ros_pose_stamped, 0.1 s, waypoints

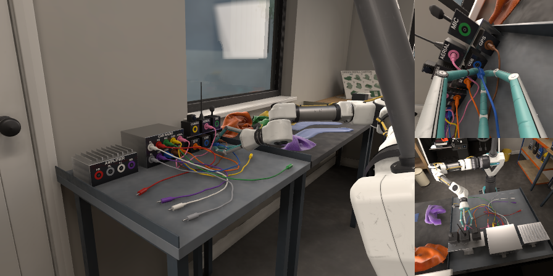R 794 -334 21, 94 3 -35, -35 -1 -94, 8, tips 0 -21 199, 5 2 199, -4 2 199. Base. Camera 87 522 357, 64 -72 -26, -75 -66 0
pose: {position: {x: 0.7943, y: -0.3345, z: 0.0213}, orientation: {x: -0.588, y: 0.572, z: -0.399, w: 0.410}}
gripper: {position: 0.0078}
thumb: {thumb_x: 0.0000, thumb_y: -0.0214, thumb_z: 0.1986}
index: {index_x: 0.0047, index_y: 0.0017, index_z: 0.1995}
middle: {middle_x: -0.0043, middle_y: 0.0015, middle_z: 0.1991}
base: {forward: 0.0000, left: 0.0000, turn_left: 0.000}

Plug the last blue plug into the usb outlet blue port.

pose: {position: {x: 0.8227, y: -0.3334, z: 0.0193}, orientation: {x: -0.587, y: 0.573, z: -0.400, w: 0.409}}
gripper: {position: 0.0045}
thumb: {thumb_x: 0.0000, thumb_y: -0.0166, thumb_z: 0.1976}
index: {index_x: -0.0043, index_y: -0.0023, index_z: 0.1955}
middle: {middle_x: 0.0037, middle_y: -0.0025, middle_z: 0.1961}
base: {forward: 0.0000, left: 0.0002, turn_left: 0.000}
